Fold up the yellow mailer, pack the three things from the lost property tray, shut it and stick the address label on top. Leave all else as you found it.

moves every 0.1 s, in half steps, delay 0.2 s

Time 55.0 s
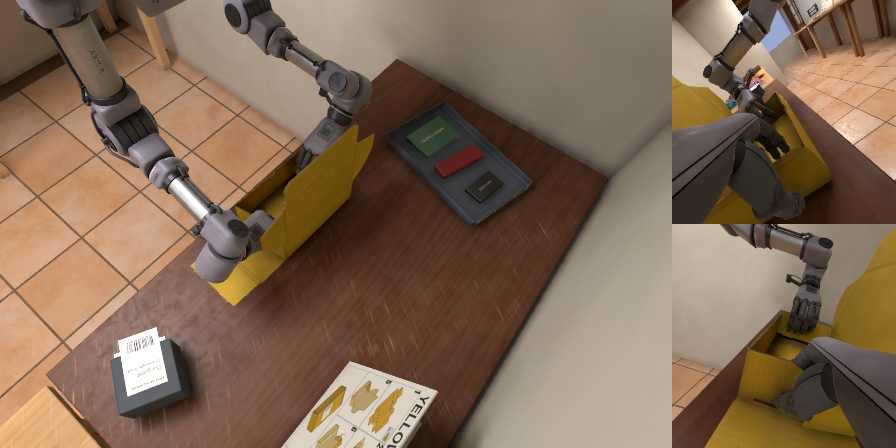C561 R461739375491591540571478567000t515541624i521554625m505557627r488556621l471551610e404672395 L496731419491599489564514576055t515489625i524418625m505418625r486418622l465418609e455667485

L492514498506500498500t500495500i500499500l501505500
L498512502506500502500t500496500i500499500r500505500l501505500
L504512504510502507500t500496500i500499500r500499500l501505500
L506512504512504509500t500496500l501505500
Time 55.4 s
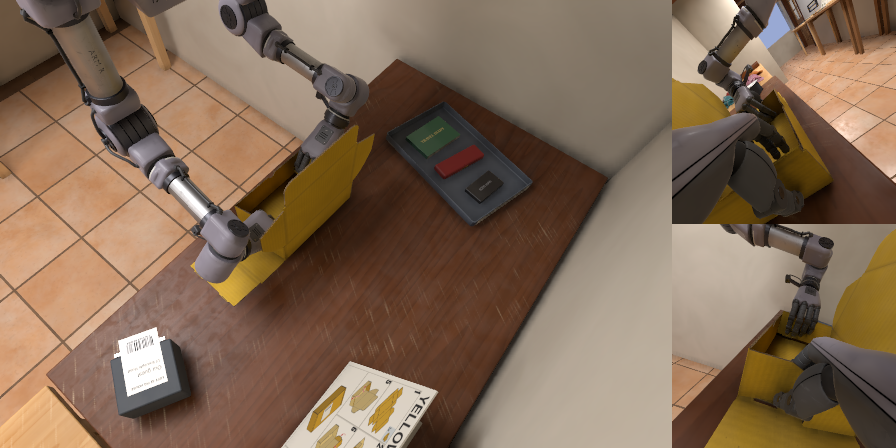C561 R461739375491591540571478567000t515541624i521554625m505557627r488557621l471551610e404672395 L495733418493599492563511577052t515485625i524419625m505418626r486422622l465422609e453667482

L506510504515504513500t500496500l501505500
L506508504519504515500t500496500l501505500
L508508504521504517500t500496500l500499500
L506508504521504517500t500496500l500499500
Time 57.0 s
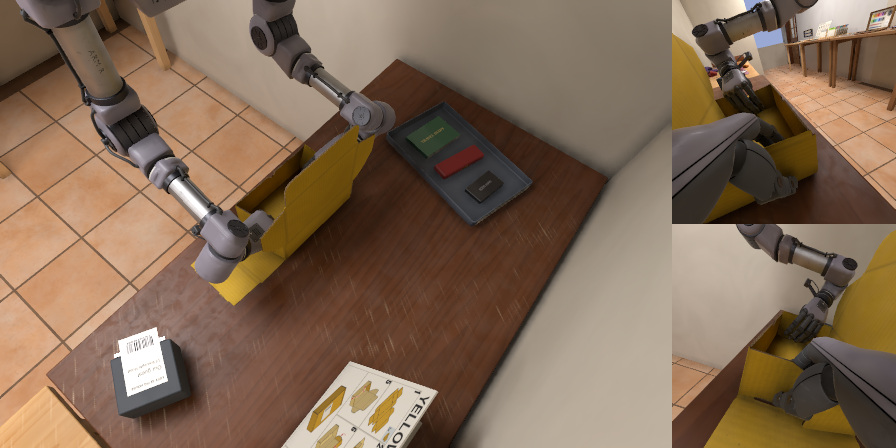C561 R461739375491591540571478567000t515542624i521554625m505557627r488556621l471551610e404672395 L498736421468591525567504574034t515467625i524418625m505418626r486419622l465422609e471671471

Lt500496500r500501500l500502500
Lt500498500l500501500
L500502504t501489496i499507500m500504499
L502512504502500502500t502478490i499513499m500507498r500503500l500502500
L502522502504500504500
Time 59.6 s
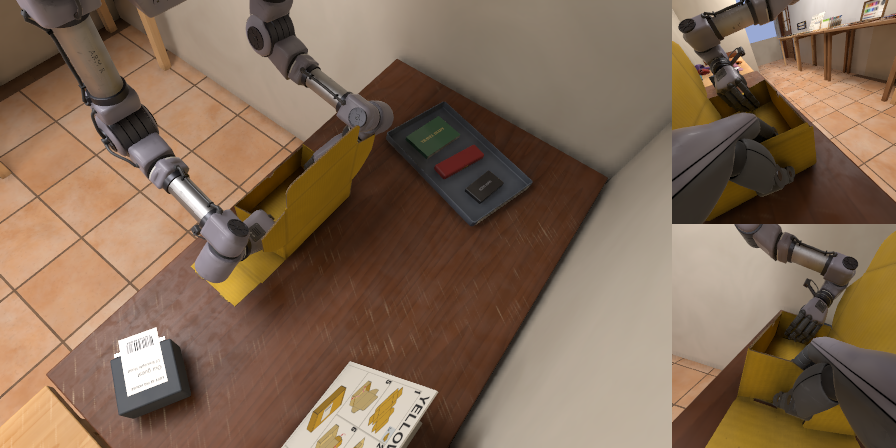C561 R461739375491591540571478567000t515541624i521554625m505557627r488556621l471551610e403672395 L499737422474593526570500571014t517456623i523427625m505426625r487427621l467427609e469671470

Lt503471483
Lr500503500
Lt504471483l500501500
hold
Lr500501500
hold
Ll500499500
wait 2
L498500498494496500500
L496500500488496495500l500501500
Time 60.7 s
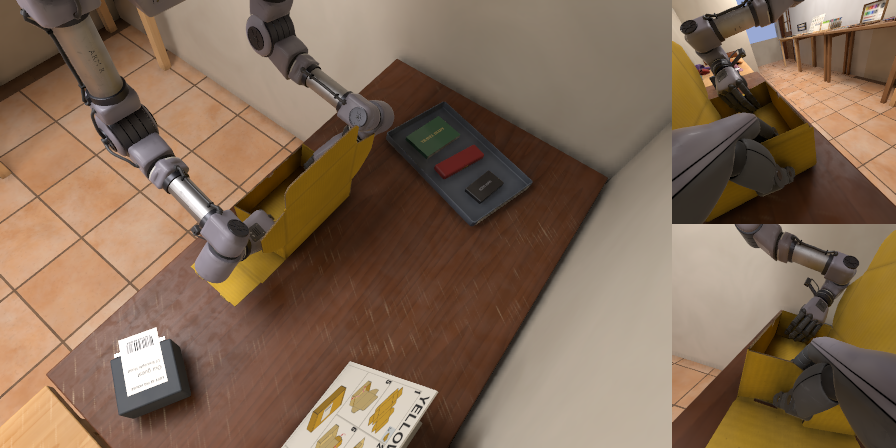C561 R461739375491591540571478567000t515541624i521554625m505557627r488556621l471551610e404672394 L499736422473593527570500571013t517456623i523428625m505427624r487427622l466427609e470671470

R496512506 L496500500484494493500
L496500500484492495500t504472484
L496500500486492495500r500502499
L496502498488496497500l500499500
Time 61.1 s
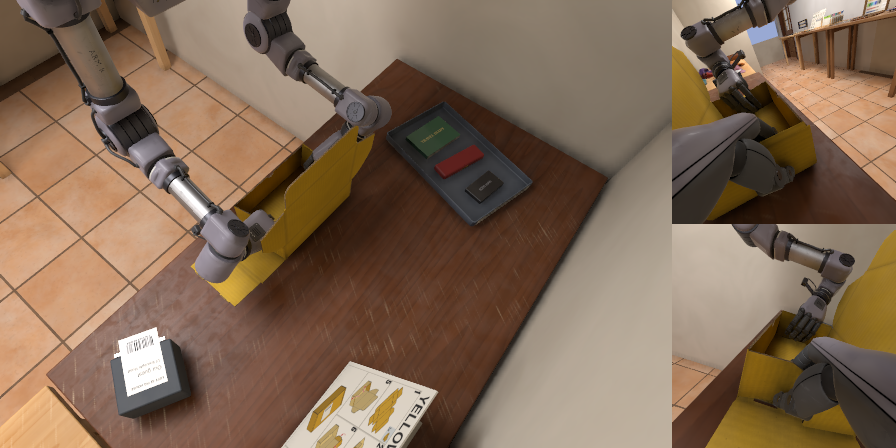C561 R461739375491591540571478567000t515541624i521554625m505557627r488556620l471551610e404672394 L499736423477595520569501572012t517455622i523428625m505427624r487427622l467427609e467671473

L496500496492498500500i499514497r500503499
Lr500504499
hold
Ll500501500
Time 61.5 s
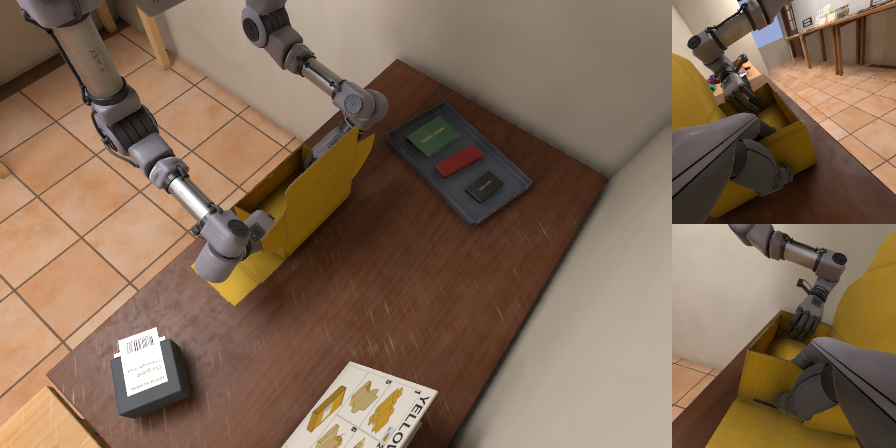C561 R461739375491591540571478567000t515541624i521554625m505557627r488556620l471551610e403672394 L499737423478597513567505574012t517454622i523428625m505427624r487427622l466427609e466670477

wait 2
R496510504502500502500 L496500496t505473485
R496508504504500504500 L496500498l500499500
R496506502 L498500498496500502500
R496504502504502502500 L498500498
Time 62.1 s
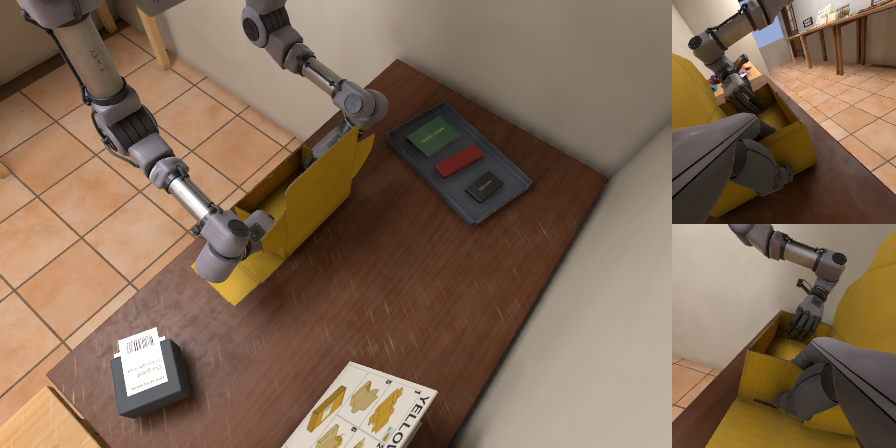C561 R461739375491591540571478567000t515541624i521554625m505557627r488556621l471551610e404672394 L499737423478597513567505574011t517454622i523428625m505427624r487427621l467427609e466670478

L500500500494498504500t504475485i499514496
R496506502504500502500 L500498500492498506500t504476486r500504499l500501500
L504500502492498506500r500504499
L504500502492498504500
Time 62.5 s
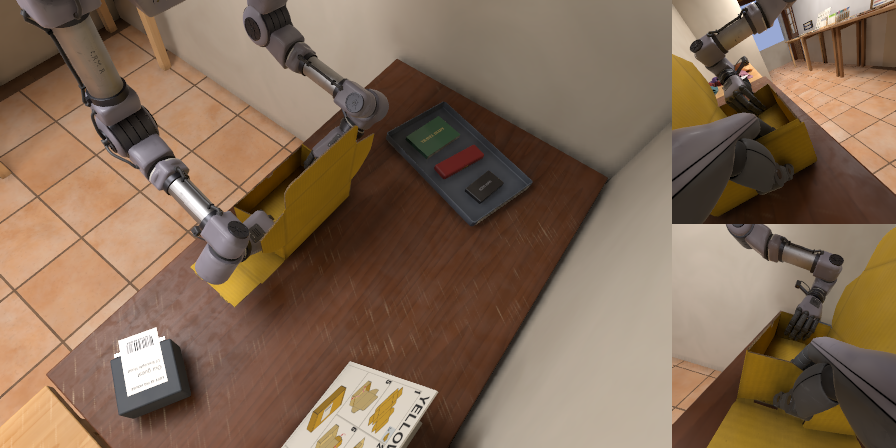C561 R461739375490591541571477566000t515541624i521554625m505557627r488556621l471551610e404672394 L499737423476597510567508574010t518452622i523427625m505427624r487427621l466427609e467671479

hold
Lr500502500
L502498498i499515496
hold
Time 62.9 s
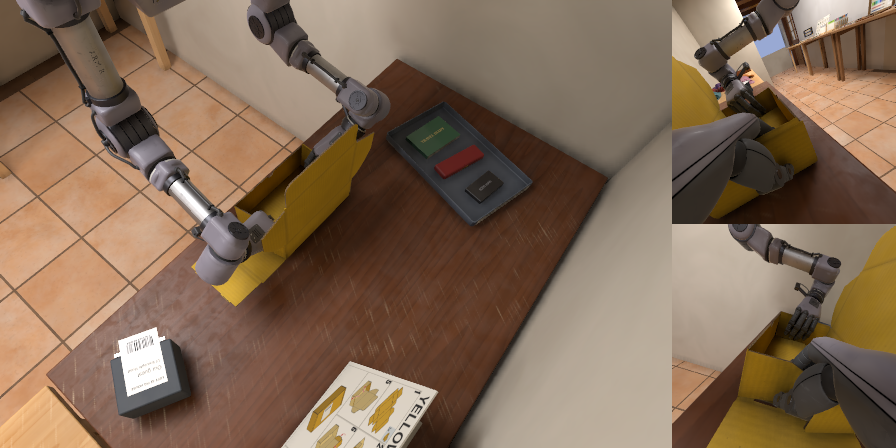C561 R461739375490590542571477566000t515541624i521554625m505557627r488556621l471551610e404672393 L499737423475596507567512573010t518452622i523427625m505427624r487428621l466427609e469671481

Lr500501499
Rt503509497
hold
Lr500504499
Lt504474484i499516495m500506498r500505499
L498498500496496496500t504472483i499518495m500507498r500505499
L498498502495498490500t505471482r500503500
L498498502491498487500r500502500
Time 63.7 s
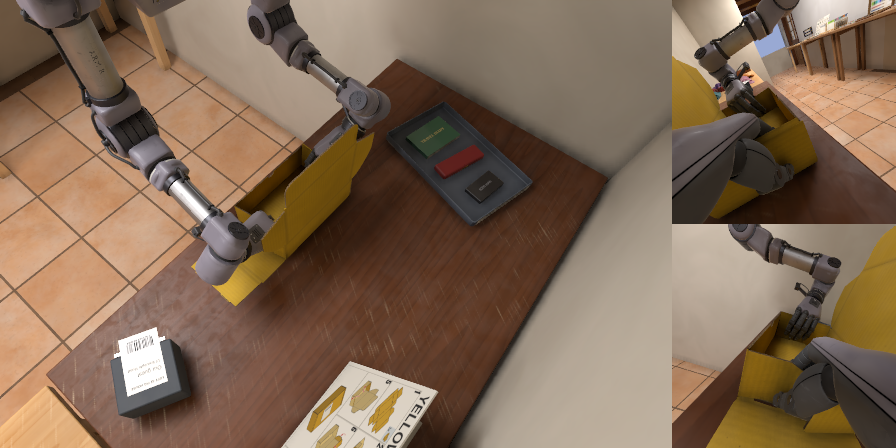C561 R461739375490590542571477566000t515541624i521554625m505557627r488556621l471551610e404672393 L499737423475596508567512573010t518453622i523428625m505427624r487428621l466427609e469671481

L498498502491496485500
L498498502493496488500t504472483i498520495m500509498r500506499l500503500
L498500502494496492500i498520494m500509497
Ll500503500
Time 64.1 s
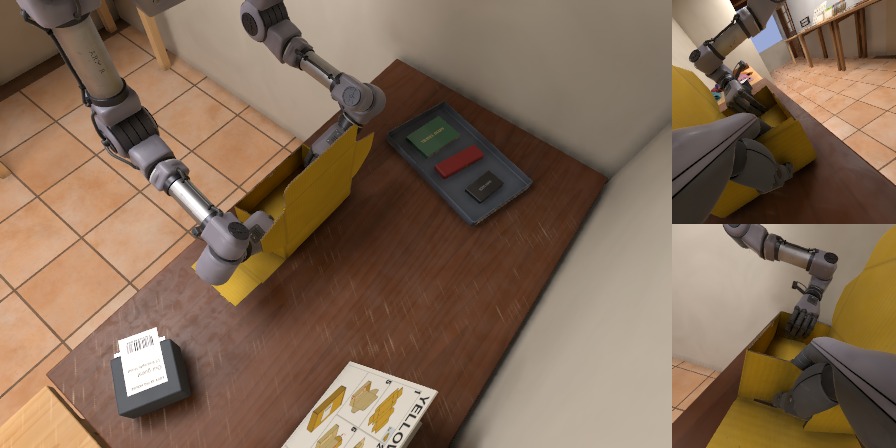C561 R461739375490590542571477566000t516541624i521554625m505557627r488556621l471551610e404672393 L499736424484599503568508573007t518451621i523428625m505428624r487428621l467427609e464670482

L498500500496498498500
hold
hold
hold
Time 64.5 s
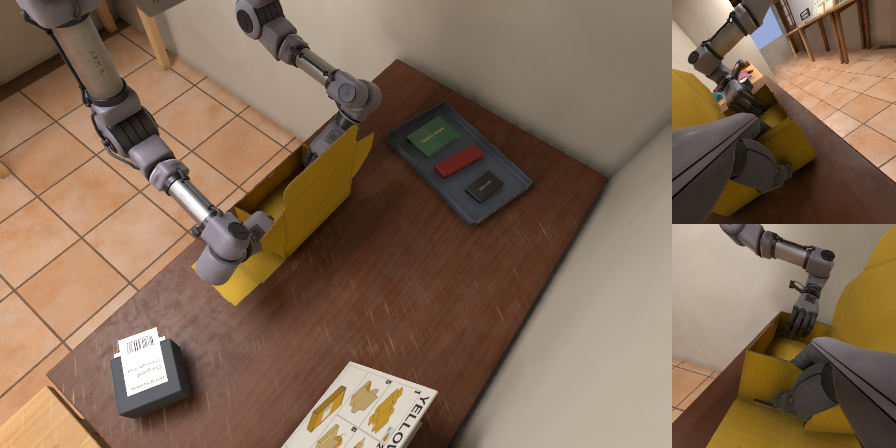C561 R461739375490590542571477566000t516541624i521554625m505557627r488556621l471551610e404672393 L499736424488599501567508574006t518450621i523429624m505429624r487430622l467430609e462669484

L500504500504500504500t504477487i499516496m500506498r500504499l499500500
L502512498512500509500t504481490i499514496m500505498r500504499l499500500
L502518496517500515500t503483492i499512497r500504499l499500500
L502520496521500519500t503485493i499511497m500504499r500503499
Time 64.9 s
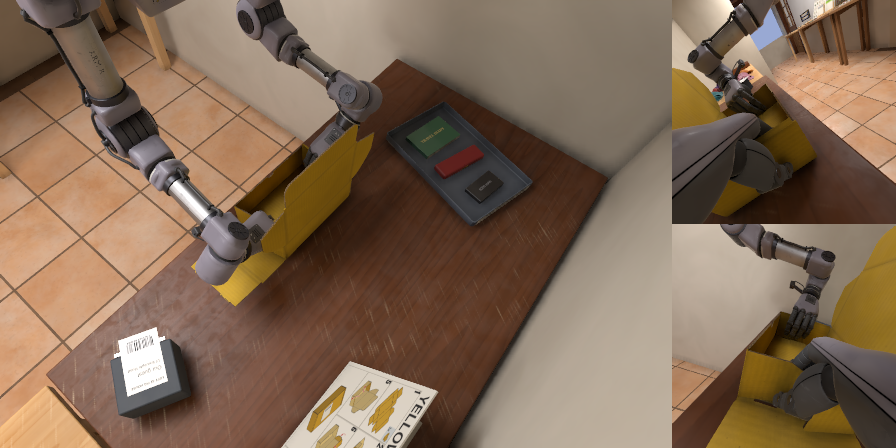C561 R461739375490590542571477566000t516541624i521554625m505557627r488556621l471551610e404672393 L499737424485599503567507574006t518450621i523429625m505429624r487430622l467430609e463669483

L500526498523500519500t502486494i499509498m500502500
L498532498525500519500t499484492i500507499m500501500r500501500
L498536500525498519500i500505499r500499501
L496536500t499486493
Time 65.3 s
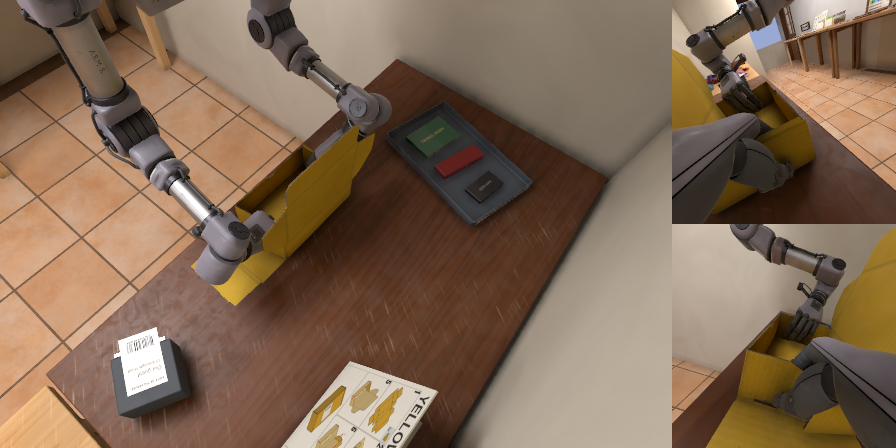C561 R461739375490590542571477566000t515541624i521554625m505557627r488556621l471551610e404672393 L500738424475596516568506573004t519450621i522431624m505431624r487432621l467429609e469671477

R498500498500500500500 L498500498500500500500r500499500
Lr500499500
Lt500486494i499508499m500502500r500503499l500501500
Lm500503500r500503500
